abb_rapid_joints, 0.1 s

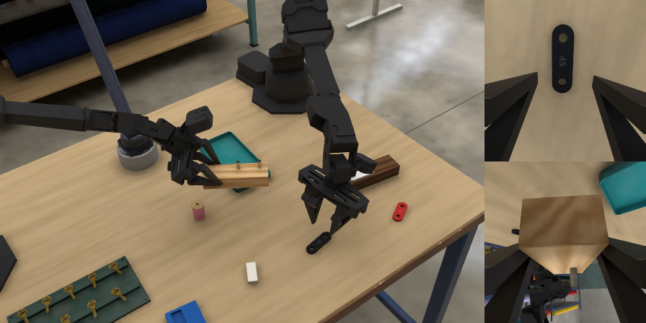R joints 71 21 94 -33 26 46, 292 51 914, 44 54 -71, -77 63 0, 45. L joints 32 38 68 9 68 120, 504 157 844, 1 -18 -98, -100 -2 -1, 46. Camera 951 -354 1643, -60 43 -67, 63 77 -7
T_ROB_R: MoveAbsJ [70.9,20.9,94.4,-33.5,25.8,45.5], vmax, fine, tool0;
T_ROB_R: g_MoveTo 44.5;
T_ROB_L: MoveAbsJ [32.0,38.0,68.1,9.2,67.8,120.3], vmax, fine, tool0;
T_ROB_L: g_MoveTo 46.0;

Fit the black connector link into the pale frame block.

T_ROB_R: g_MoveTo 34.5;
T_ROB_L: MoveAbsJ [32.0,38.0,68.1,9.4,67.4,120.2], vmax, fine, tool0;
T_ROB_L: g_MoveTo 46.5;
